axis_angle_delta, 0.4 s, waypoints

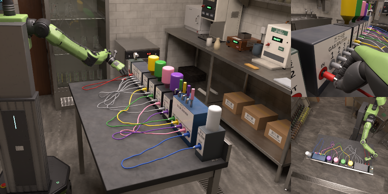R 310 -699 74, 9 -53 -84, -89 -43 17, 0, tips 15 38 124, 16 56 126, 7 44 71, -10 41 63. Base. Camera -1722 -560 845, 90 -13 -42, -12 -99 4

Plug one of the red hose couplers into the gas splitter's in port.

position: 0.2 -0.2 0.2; rotation: 0.02 -0.20 0.98 0.1; thumb: 0.4 3.2 -1.5; index: 0.7 -3.4 -1.8; middle: 0.0 0.0 -0.5; ring: 0.0 0.0 -0.4
base: 0.0 0.0 0.0
